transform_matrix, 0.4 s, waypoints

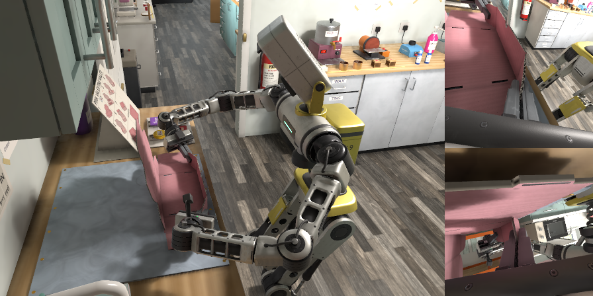R 432 -165 35, -39 83 -40, -90 -43 0, 2. L 427 142 35, -37 -83 -41, -91 41 0, 2. Base. Camera 537 994 842, -16 -82 -55, -98 19 1
right matrix: 0.174 -0.904 -0.391 0.432 -0.365 -0.428 0.827 -0.165 -0.914 -0.001 -0.405 0.035; gripper: 0.002
left matrix: -0.168 -0.913 -0.371 0.427 -0.371 0.407 -0.834 0.142 0.913 -0.002 -0.407 0.035; gripper: 0.002
base: 0.000 0.000 0.000

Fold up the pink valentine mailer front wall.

right matrix: 0.040 -0.996 -0.081 0.415 -0.408 -0.090 0.909 -0.171 -0.912 -0.004 -0.410 0.036; gripper: 0.000
left matrix: -0.027 -0.998 -0.059 0.411 -0.405 0.065 -0.912 0.147 0.914 -0.001 -0.405 0.036; gripper: 0.024
